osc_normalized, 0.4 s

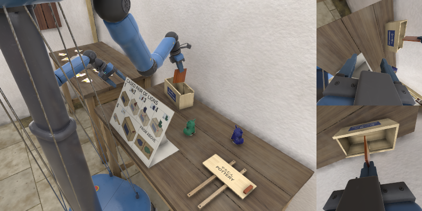R 657 -261 224, 24 -22 -94, 67 75 0, 5. L 403 47 198, 38 -49 -78, 30 -73 61, 72. Base. Camera -512 -655 803, 74 36 -57, 42 -91 -2

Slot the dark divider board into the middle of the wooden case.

[0.002, 0.003, -0.084, 0.000, -0.013, -0.013, 0.99, 0.000, 0.000, 0.000, 0.000, 0.000, 0.000, -0.53, 0.000, 0.000, 0.000]
